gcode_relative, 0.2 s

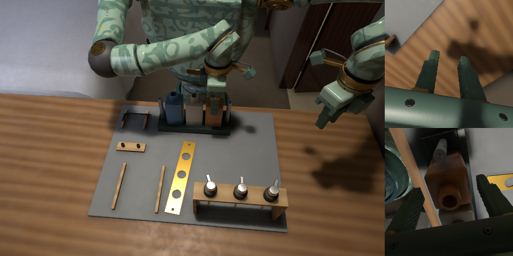R 355 95 133, 1 0 -100, 100 8 1, 72. L 457 366 228, 0 0 -100, -62 78 1, 27. Base. Camera 853 119 695, -57 -11 -82, -17 99 -1

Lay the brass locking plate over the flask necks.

T1 G91 G1 X5.3 Y-1.4 Z43.6 A0.0 B0.0 C-3.0 S61.8
